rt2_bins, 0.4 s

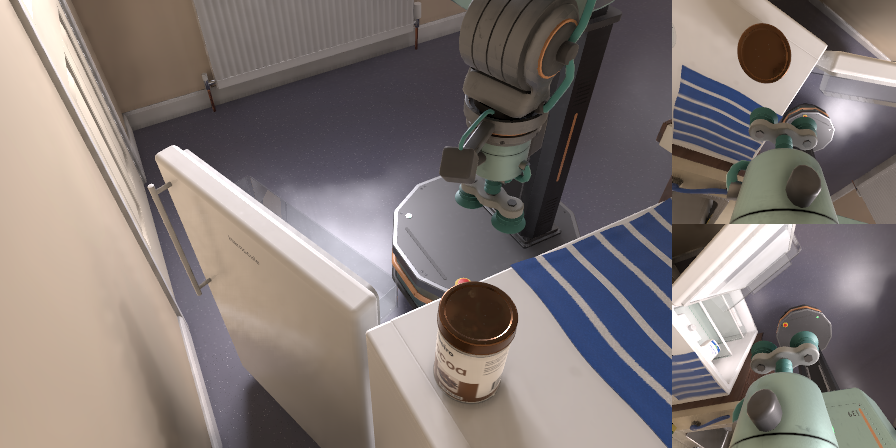R 505 78 1141, 0 0 -100, 0 -100 0, 40. L 497 566 1055, -1 -1 -100, 26 -97 0, 40. Camera 766 869 1443, -23 -66 -71, -91 40 -9

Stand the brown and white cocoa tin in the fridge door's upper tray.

0 128 128 128 128 128 128 0 155 166 115 128 128 144 0
